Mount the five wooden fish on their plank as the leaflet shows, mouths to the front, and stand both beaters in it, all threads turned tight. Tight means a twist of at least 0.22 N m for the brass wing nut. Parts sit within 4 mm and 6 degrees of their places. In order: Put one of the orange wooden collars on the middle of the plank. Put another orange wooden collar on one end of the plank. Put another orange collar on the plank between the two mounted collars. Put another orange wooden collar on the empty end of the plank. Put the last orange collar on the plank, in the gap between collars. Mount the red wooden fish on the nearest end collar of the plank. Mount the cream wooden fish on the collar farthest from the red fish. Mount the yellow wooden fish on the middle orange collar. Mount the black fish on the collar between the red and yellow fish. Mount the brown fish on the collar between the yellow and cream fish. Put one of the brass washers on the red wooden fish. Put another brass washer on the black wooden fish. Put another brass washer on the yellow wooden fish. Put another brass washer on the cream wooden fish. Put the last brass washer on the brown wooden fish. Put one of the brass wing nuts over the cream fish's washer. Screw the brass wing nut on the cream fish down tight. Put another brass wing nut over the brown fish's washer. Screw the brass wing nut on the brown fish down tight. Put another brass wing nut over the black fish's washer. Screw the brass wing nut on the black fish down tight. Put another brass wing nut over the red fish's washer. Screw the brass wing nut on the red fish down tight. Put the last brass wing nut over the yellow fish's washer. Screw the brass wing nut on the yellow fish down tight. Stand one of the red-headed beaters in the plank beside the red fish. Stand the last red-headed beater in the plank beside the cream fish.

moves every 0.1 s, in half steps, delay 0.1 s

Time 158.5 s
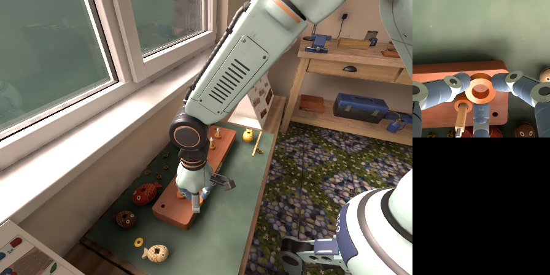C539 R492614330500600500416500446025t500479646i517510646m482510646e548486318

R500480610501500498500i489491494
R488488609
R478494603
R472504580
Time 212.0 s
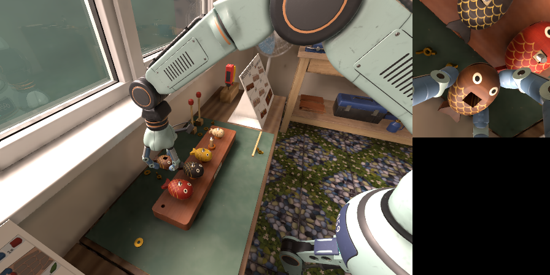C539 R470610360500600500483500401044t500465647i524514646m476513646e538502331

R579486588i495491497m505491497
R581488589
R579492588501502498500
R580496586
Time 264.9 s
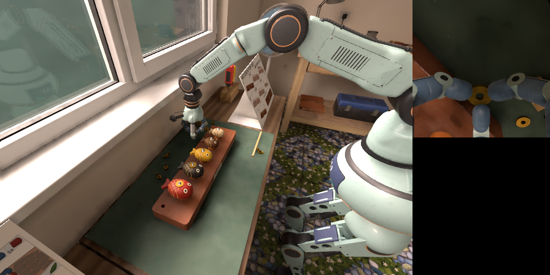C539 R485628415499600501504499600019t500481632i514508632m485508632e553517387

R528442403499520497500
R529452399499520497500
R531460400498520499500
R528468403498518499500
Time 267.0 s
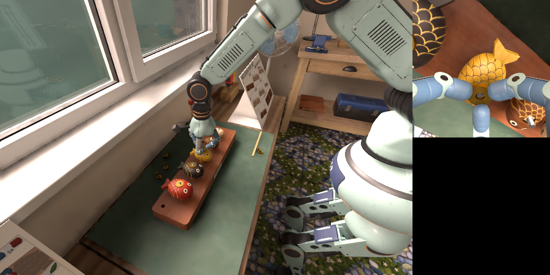C539 R495621381500600500526500597019t500482632i514508632m485508632e559500371

R500516500t500503499i496498498m504497498
R500512500t500501499i499499499m501499499
Rt500499500i501501500m499501500
Rt500497500i503502500m497502500
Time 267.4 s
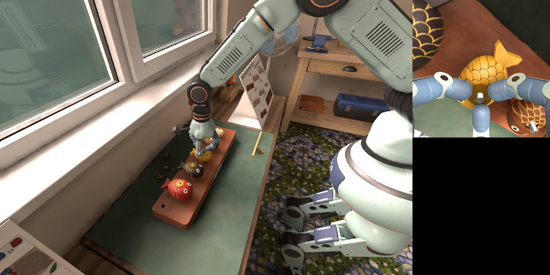C539 R495623381500600500526500597019t500481632i514508632m485508632e558501371

Rt500494500i505503500m495503500
Rt500496500
Ri504502500
Rm498501501
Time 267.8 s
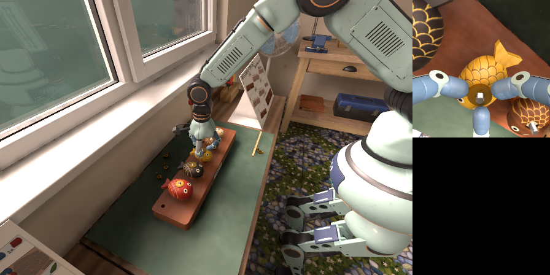C539 R495623381500600500526500597029t500477632i519510632m481511632e558501371

Ri502501501
Rt500500501
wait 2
R501480503500496500500
R502460508500490500500
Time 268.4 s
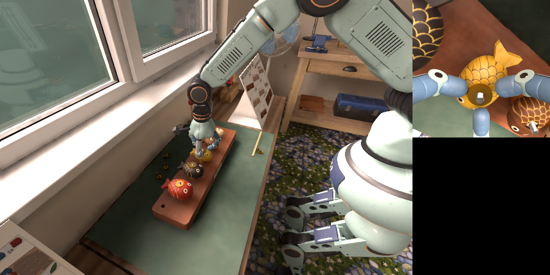C539 R495621382500600500525500597031t500476633i521512633m480512633e558500371

R507458526500480500500
R512468547501470498500
R519488573499460497500
R522506587499456497500
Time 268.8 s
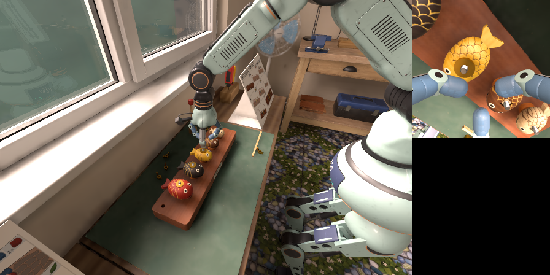C539 R498614391501600500503500600031t500476633i521512633m480512633e562497375

R520512578499462497500
R514508555501474498500
R507502529500488500500
hold
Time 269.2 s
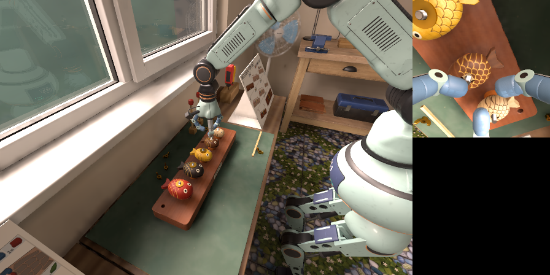C539 R501616404502600500483500599031t500476633i521512633m480512633e563498381

hold
hold
Rt500491501i510506504m490506504
Rt500486508i516510512m483510512
Rt500467513i529517513m470517513
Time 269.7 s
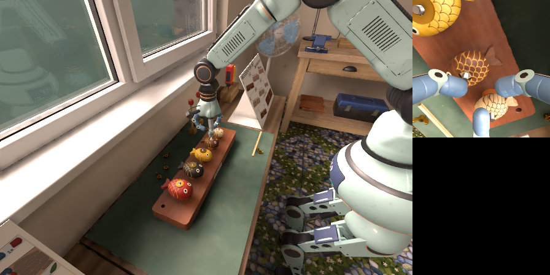C539 R501616404502600500483500599040t500472634i525514635m476514635e563498381

Rt500467511i530517509m470517509
Rt500461506i532518504m468518504
Rt500474502i522513501m478513501
Rt500481499i515509499m485509499
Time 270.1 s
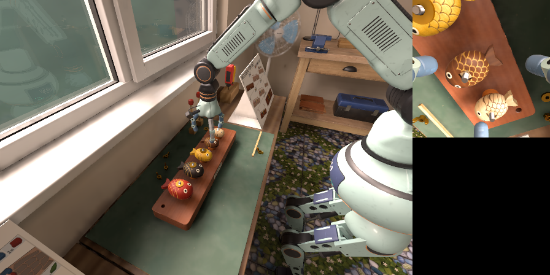C539 R501616404502600500483500599123t500431648i561535648m439535648e563498381

hold
hold
R505490511501496498500t500498500
R508484527501492498500
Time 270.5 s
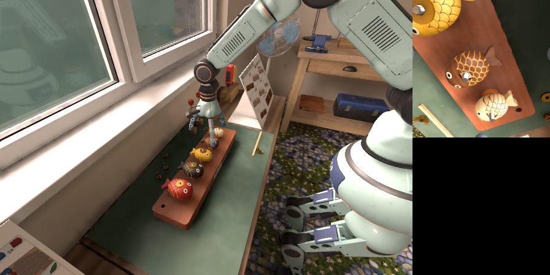C539 R501616404502600500483500599142t500418646i570540647m430541646e563498381

R519492558500478500500
R530506585499462497500
R534520597499454497500t500501500
R533528599499452497500
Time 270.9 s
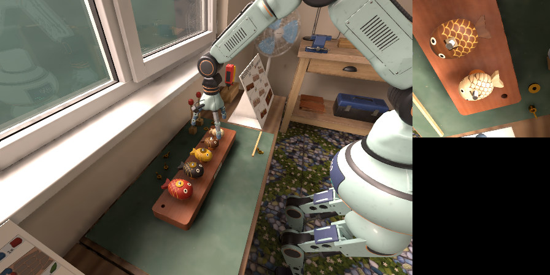C539 R506615419503600501462500593142t500417646i570541646m430541646e565500389

R534534600501454496500
R533538599501460496500
R532544596501476498500
R530550588
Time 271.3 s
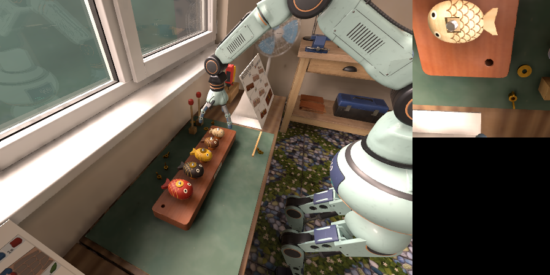C539 R513623441505600502435502576142t500418646i570541646m430541646e566508401

R523550563
R513544535
R504526512
R501510503
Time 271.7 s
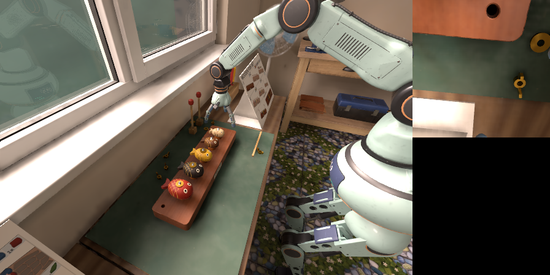C539 R518633452505600502435502576142t500418646i570541646m430541646e565516407

hold
hold
R497510498
R496522495
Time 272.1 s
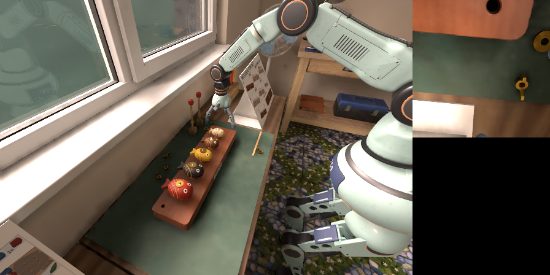C539 R518634452505600503435501576142t500418646i570541646m430541646e565517407

R498528496
R500526500
R500522500
R500516500
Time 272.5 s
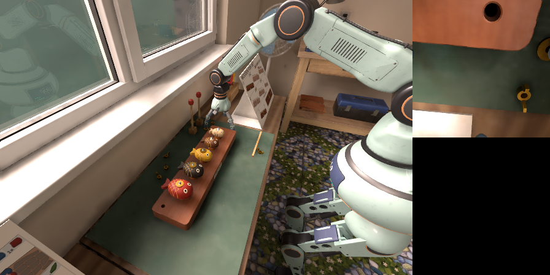C539 R517640452505600503435502576142t500418646i570541646m430541646e564520408

R500510500
R500506500
hold
hold
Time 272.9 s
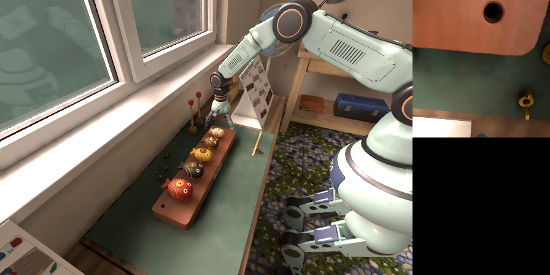C539 R517641452504600503435501576142t500418646i572541646m430541646e564521408

Ri499500501
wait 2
R512504501499500497500
R522504500i497499501
R526502501i496497502
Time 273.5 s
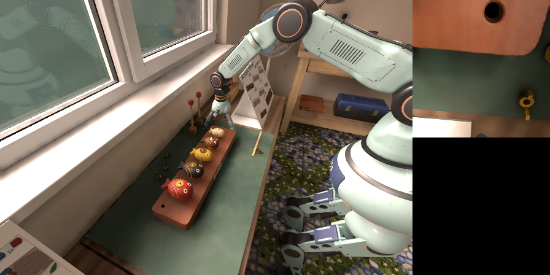C539 R518642452504600502435501576142t500418646i574543645m430541646e564520409

R523500501499500497500i494496503
R516502498
Ri495496503
Ri494496503
